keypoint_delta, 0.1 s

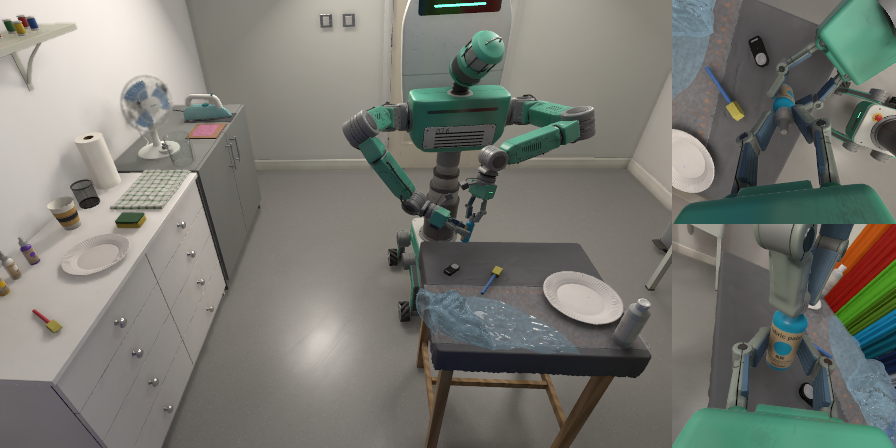R 432 912 1149, 82 29 -49, -41 -30 -86, 33. L 447 858 1160, -22 95 -22, -51 8 86, 22. Base. Camera 1009, -3 60 80, 100 4 0

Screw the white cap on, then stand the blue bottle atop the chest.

R500500499487490474514510531 L500500500492501515508498486 B500500500
